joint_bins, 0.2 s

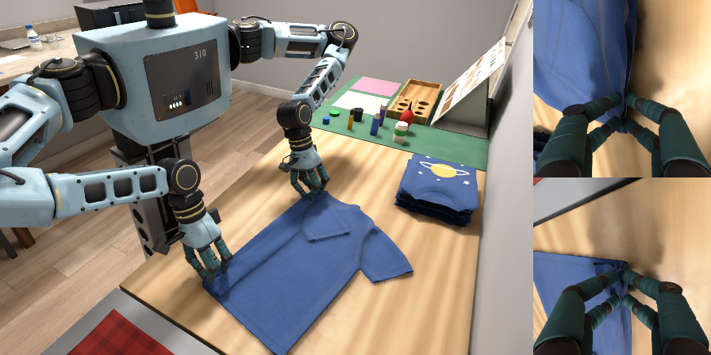R joints 86 59 -117 140 -137 73 94, 358 -179 24, 34 -1 -94, -94 4 -34, 1, tips 18 -10 129, 19 7 128, -19 7 129, -19 -8 129. L joints 88 58 -119 138 -135 70 -91, 367 172 23, 34 -1 -94, -94 4 -34, 0, tips 18 9 129, 19 -7 128, -19 -8 130, -19 8 129. Torso joints 690. Base. Camera 728 -447 584, -52 62 -58, 76 65 0

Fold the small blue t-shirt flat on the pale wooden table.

128 128 128 128 127 128 129 0 128 128 128 128 128 128 128 128 128 128 128 128 128 129 128 128 128 128 127 0 128 128 128 128 128 128 128 128 128 128 128 128 128 128 128 128
